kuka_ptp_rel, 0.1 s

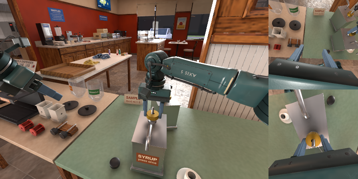R joints 101 4 -89 66 -81 97 -114, 512 20 199, 0 -1 -100, 6 100 -1, 47. L joints 103 89 -67 123 -81 85 20, 399 348 314, 57 -19 -80, -30 -95 1, 64. Torso joints 279. Base. Head 11 26. Camera 119 18 497, 88 17 -44, 19 -98 0

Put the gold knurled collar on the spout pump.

R: PTP_REL {A1 -0.26, A2 0.02, A3 -0.14, A4 0.17, A5 -0.16, A6 -0.26, A7 0.10}
R: GRIP(37.0)
